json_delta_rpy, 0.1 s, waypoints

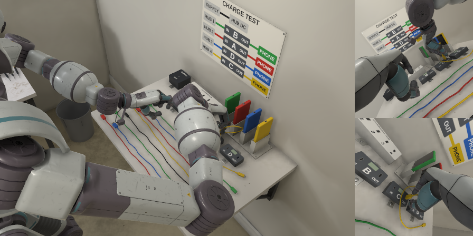R 731 -101 868, 0 -38 -93, 100 -1 1, 9, tips 22 37 153, 23 79 155, 9 54 93. L 609 110 900, 55 -15 -82, -79 22 -57, 13, tips 24 -35 133, 26 -82 135, 8 -54 93. Base. Camera 73 -696 1882, 41 55 -73, 80 -60 0

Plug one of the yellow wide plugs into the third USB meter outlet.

{"right": {"position": {"x": -0.1, "y": -0.1, "z": -0.6}, "rotation": {"roll": -0.1, "pitch": 0.2, "yaw": 0.0}, "grip": 0.00, "thumb": {"thumb_x": 1.0, "thumb_y": 7.8, "thumb_z": -1.0}, "index": {"index_x": 3.3, "index_y": -8.6, "index_z": -2.1}, "middle": {"middle_x": -0.1, "middle_y": 0.0, "middle_z": 0.4}}, "left": {"position": {"x": -0.4, "y": 0.4, "z": 0.1}, "thumb": {"thumb_x": -0.1, "thumb_y": 0.3, "thumb_z": 0.4}, "index": {"index_x": 0.0, "index_y": -0.4, "index_z": 0.3}, "middle": {"middle_x": 0.0, "middle_y": 0.0, "middle_z": 0.1}}, "base": {"forward": -0.1, "left": -0.1, "turn_left": 0.0}}
